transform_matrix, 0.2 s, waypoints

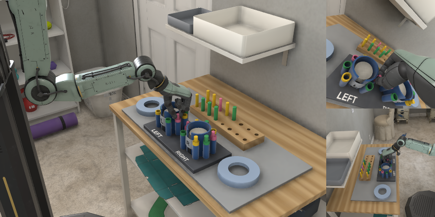R 498 64 126, 3 0 -100, 97 23 3, 0, tips 20 44 149, 22 69 150, 8 54 76, -13 52 67. Base. Camera 259 -1115 857, 13 85 -51, 98 -17 -4
matrix: -0.230 0.973 0.033 0.498 0.973 0.230 -0.002 0.064 -0.010 0.031 -0.999 0.126; gripper: 0.000; thumb: 0.020 0.044 0.149; index: 0.022 0.069 0.150; middle: 0.008 0.054 0.076; ring: -0.013 0.052 0.067
base: 0.000 0.000 0.000

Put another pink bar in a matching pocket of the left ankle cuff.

matrix: -0.229 0.973 0.033 0.498 0.973 0.229 -0.002 0.064 -0.010 0.032 -0.999 0.125; thumb: 0.020 0.045 0.148; index: 0.022 0.068 0.150; middle: 0.008 0.053 0.076
